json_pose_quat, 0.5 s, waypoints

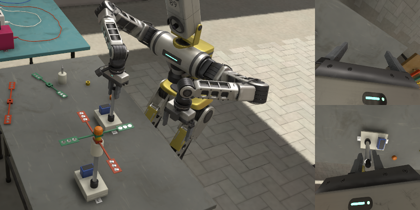R 443 -28 187, 0 0 -100, 4 -100 0, 28. L 400 300 182, 0 0 -100, 0 100 0, 110. Base. Camera 1427 948 1177, -65 -48 -59, -67 72 15
{"right": {"position": [0.443, -0.028, 0.187], "rotation": [0.002, 1.000, 0.019, -0.001], "gripper": 0.028}, "left": {"position": [0.400, 0.300, 0.182], "rotation": [0.001, 0.000, 1.000, 0.000], "gripper": 0.110}, "base": [0.000, 0.000, 0.000]}

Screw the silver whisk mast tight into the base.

{"right": {"position": [0.444, -0.028, 0.187], "rotation": [0.000, 0.844, 0.536, 0.000]}}
